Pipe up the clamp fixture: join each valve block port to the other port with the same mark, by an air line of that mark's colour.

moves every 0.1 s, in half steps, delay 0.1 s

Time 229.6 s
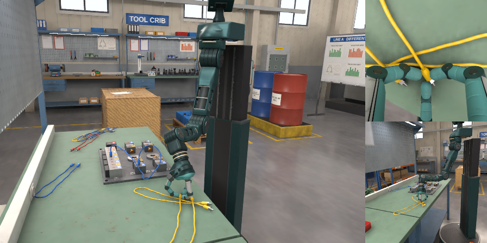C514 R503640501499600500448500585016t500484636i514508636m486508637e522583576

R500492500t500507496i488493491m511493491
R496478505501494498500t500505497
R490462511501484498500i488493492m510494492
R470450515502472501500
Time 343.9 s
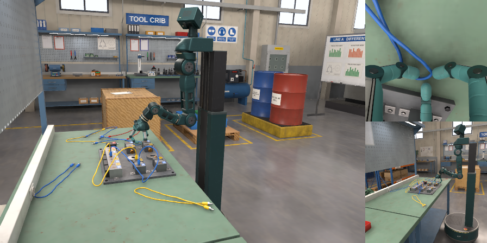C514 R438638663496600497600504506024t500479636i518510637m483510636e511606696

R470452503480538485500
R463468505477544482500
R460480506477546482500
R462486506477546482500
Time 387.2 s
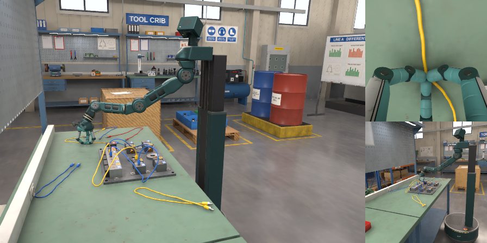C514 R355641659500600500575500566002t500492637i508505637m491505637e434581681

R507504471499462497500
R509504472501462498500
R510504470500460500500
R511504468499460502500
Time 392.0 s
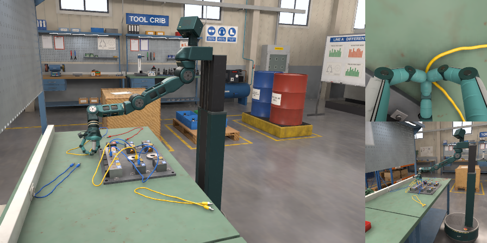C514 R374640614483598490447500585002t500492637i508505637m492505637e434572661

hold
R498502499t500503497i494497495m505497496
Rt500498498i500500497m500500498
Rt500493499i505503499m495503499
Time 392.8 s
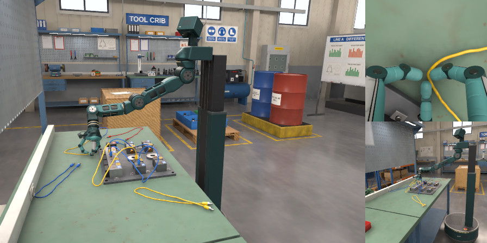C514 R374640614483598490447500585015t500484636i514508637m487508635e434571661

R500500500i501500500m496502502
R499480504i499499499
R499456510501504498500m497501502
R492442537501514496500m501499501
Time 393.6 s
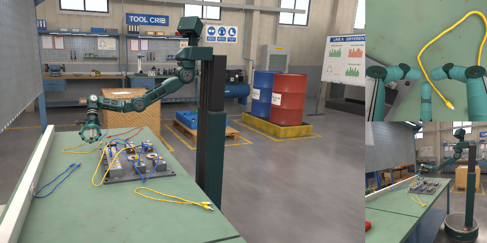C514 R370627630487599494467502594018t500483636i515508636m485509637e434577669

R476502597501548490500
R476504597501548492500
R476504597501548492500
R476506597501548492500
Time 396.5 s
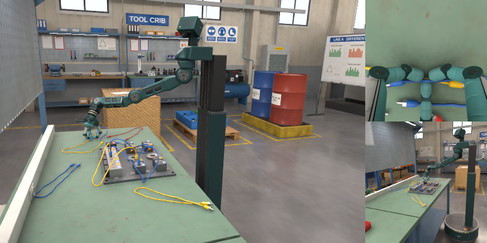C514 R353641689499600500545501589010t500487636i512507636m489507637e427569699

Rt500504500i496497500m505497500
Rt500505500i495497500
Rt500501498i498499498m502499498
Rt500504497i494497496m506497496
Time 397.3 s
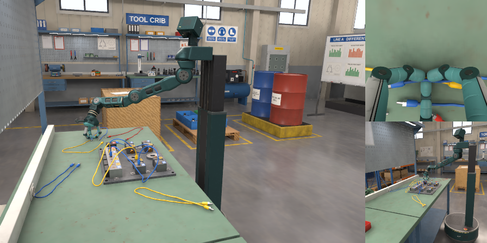C514 R353641689499600500545501589005t500489637i509505637m491505637e426569699

R500498500
R500492500
R500482500
R500466500
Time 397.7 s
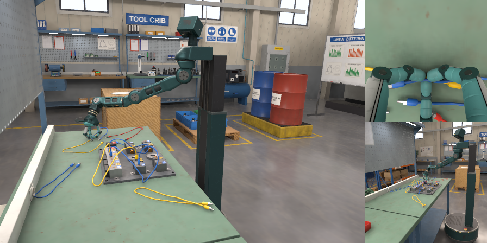C514 R353639689499600500545501589005t500489637i509505637m491505637e427570699

R500468500
R500484500
hold
hold
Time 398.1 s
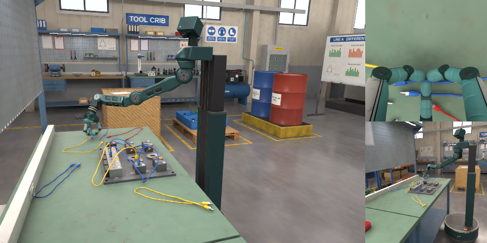C514 R354635689499600500545501589005t500489637i509505637m491505637e428572699

hold
hold
R500510500502498501500
R500522500t500505496i494496495m507496495
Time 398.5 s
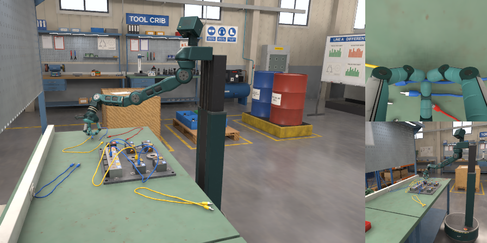C514 R353635689498600500545501589005t500489637i509505637m491505637e428572699

R501524498t500500498i499499497m501499497
R500518500t500496499i504502499m496502499
R500510500t500495500i505503500m495503500
Rt500494501i505503501
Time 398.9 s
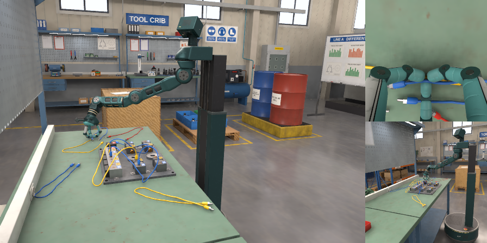C514 R353639689499600501544500590009t500487636i511506636m488507636e427570699

Rt500497500
Rt500499500i501500500
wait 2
Rt500505500i496497500m505497500
R500498500
Rt500505500i496497500
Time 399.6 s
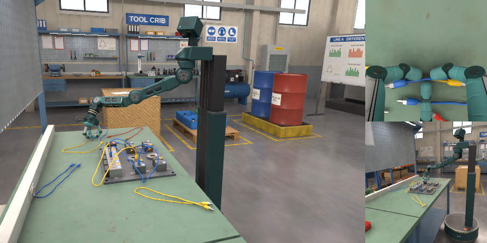C514 R353639689498600501544500590015t500484637i514508637m486508637e427570699

Rt500505500i495497500m505497499
Rt500504500i495497500m505497499
Rt500505500i495497499m505497499
Rt500506499i498499498m506497498
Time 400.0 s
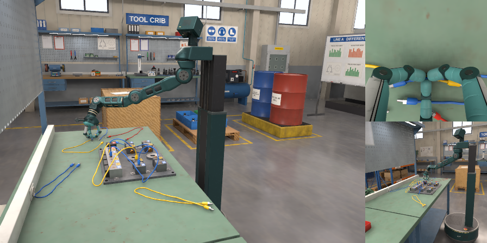C514 R353639689498600501544500590005t500490637i510506638m491505638e427570699

Rt500502498i496498497m504498497
Rt500505496i493496495m507496494
Rt500507494i490494493m510494492
hold
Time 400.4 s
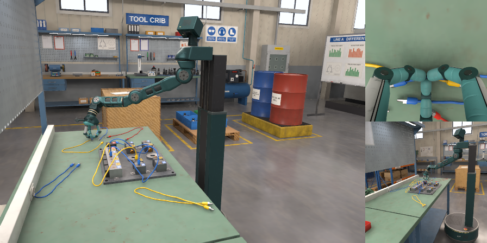C514 R353639689498600501544500590004t500490638i509505638m491505639e427570699

Rm510494492
hold
hold
R500496500
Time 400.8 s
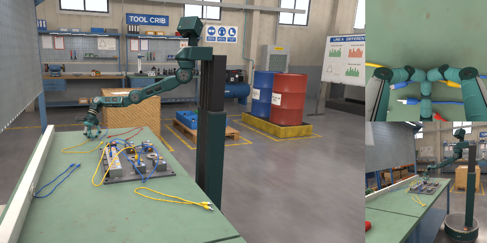C514 R353639689498600501544500590003t500491638i509505638m491505638e427570699

R500490500
R500480500
R503468499i490494493
R503470499
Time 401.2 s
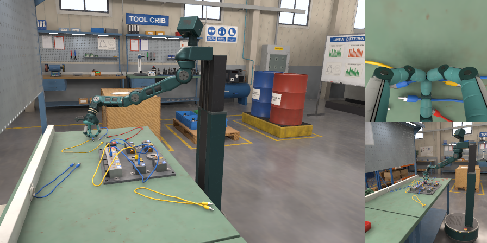C514 R353637689498600501544500590003t500491638i509505638m491505638e427571699

R500484500
hold
hold
R500500500
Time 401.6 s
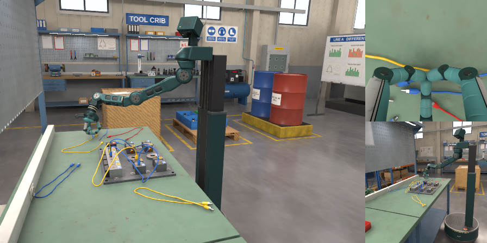C514 R353633689498600501544500590003t500491638i509505638m491505638e428572698

hold
R498494499499504502500
R490480499497512503500
R477476499496518505500
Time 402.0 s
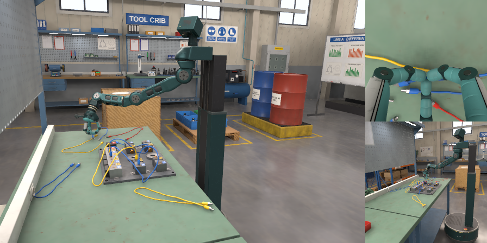C514 R353632689498600500546501589003t500491638i509505638m492505638e428573698

R462480500497526509500
R453494501496530513500
R451512503497530516500
R456530505496530518500
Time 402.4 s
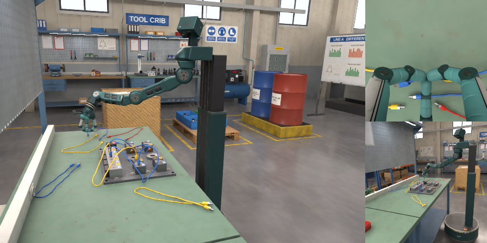C514 R346629689491600498561507579003t500491638i509505638m492505638e427570698

R463540503496530518500
R476540503498526514500
R485530501499518510500
R493518502500510506500
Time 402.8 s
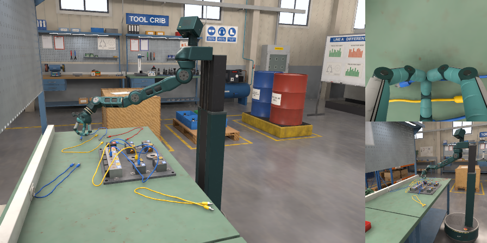C514 R337636689480598499575516564003t500491638i509505638m492505638e427571697

hold
hold
hold
R500500500
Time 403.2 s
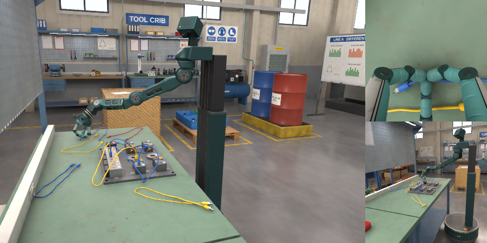C514 R336638689477597500578519560003t500491638i509505638m492505638e428572697

Rt500507495
Rt500505496i492496494m508496494
Rt500498497i499500496m500500496
Rt500491499i507504498m493504498
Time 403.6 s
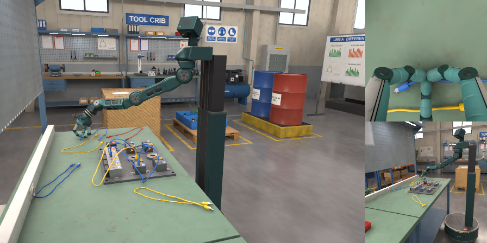C514 R336638689477597500577519560003t500491638i509505638m492505638e428572697

Rt500489500i509505500m491505499
Rt500491501i509505501m491505500
Rm495503500
Ri502501500m498501500
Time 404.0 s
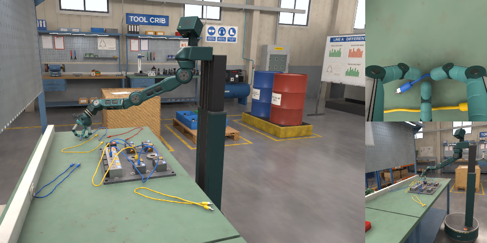C514 R336638689477597500577519560021t500480637i516509637m484509636e428572697

hold
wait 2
R500494500e498492499
R500480500e498478499
R500464500e500464500
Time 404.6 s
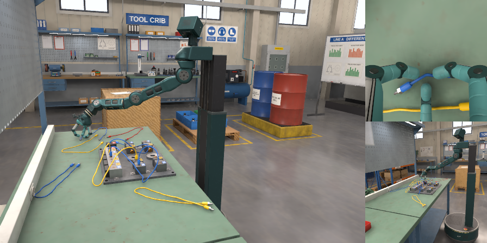C514 R336638689477597500577519560025t500479637i518511637m482510636e428571697

R502454501e502460501
R502452501e502458501
R500458500e500456500
R500472500e498460499
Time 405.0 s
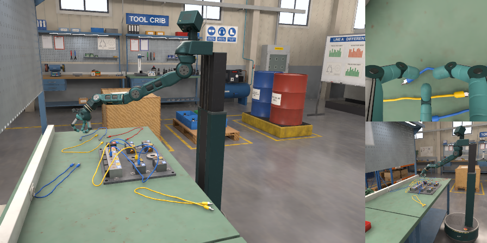C514 R336628690477597500577519560025t500479637i518511637m482510636e428563697

R501488498
hold
hold
hold
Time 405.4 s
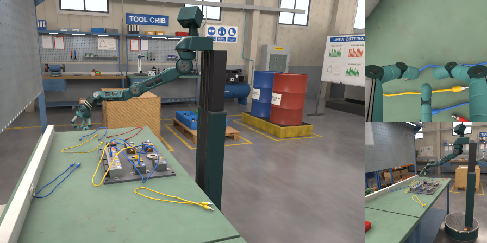C514 R336625689477597500577519560025t500479637i518511637m482510636e428558696

R503498499
R516496489501500498500
R533494475503500497500
R547494465508502496500
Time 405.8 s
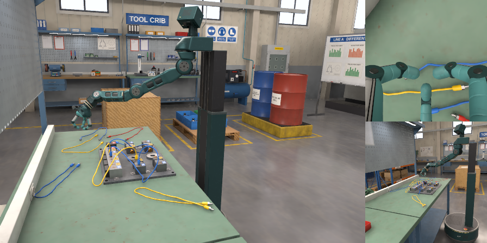C514 R338624688477597500578518561025t500479637i518511637m482510636e430562696

R571500443522504490500
R591506429536508487500
R597508423547512484500
R598510421552514483500
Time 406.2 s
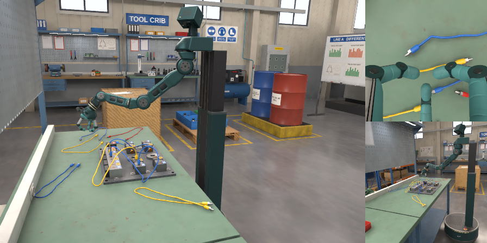C514 R353624678483597515580504560025t500479637i518511637m482510636e442578686

R598514421549512485500
R594518426542510488500
R574520442525506494500
R552520463512504496500
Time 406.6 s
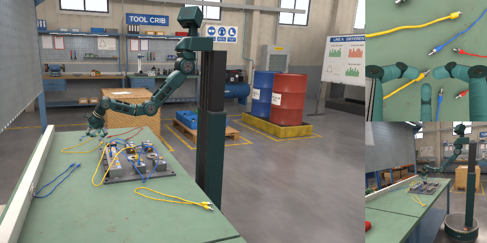C514 R375627662495587550584477549025t500479637i518511637m482510636e452583669

R525512483
hold
hold
hold
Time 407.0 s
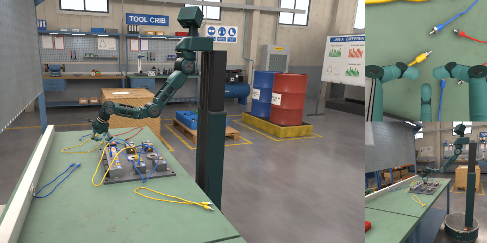C514 R382630658498584554585473546025t500479637i518511637m482510636e456585666

R493510515
R484520529500502500500
R481524534500506500500
R481522532
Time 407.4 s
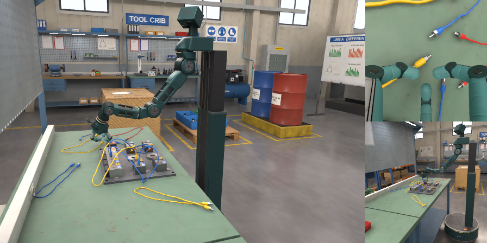C514 R380632661498584554585473545025t500479637i518511637m482510636e455585667

R489522520500502500500
R496520507
R500514500
R501510498
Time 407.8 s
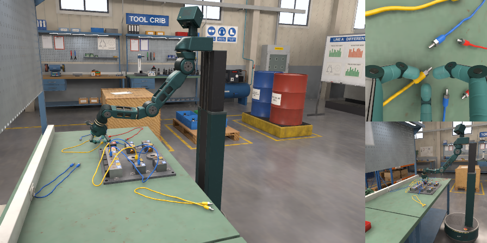C514 R378637665500584554586472543025t500479637i518511637m482510636e453584669

hold
hold
hold
Rt500506500i496497500m504498500
hold
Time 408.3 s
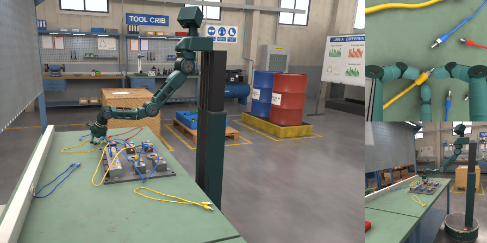C514 R378638665500584554586473543025t500479637i518511637m482510636e453584669

Rt500505500i495497500m504498500
Rt500504500i495497500m504498500
Rt500504500i496497500m504498500
Rt500500499i499500499m501500499
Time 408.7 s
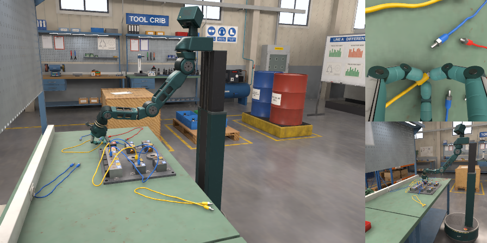C514 R378638665500584554586473543014t500485637i513507637m486508636e453584669

Rt500502497i496498496m505497496
Rt500506494i492496493m510494492
Rt500508494i490494492m512493491
Ri493496495
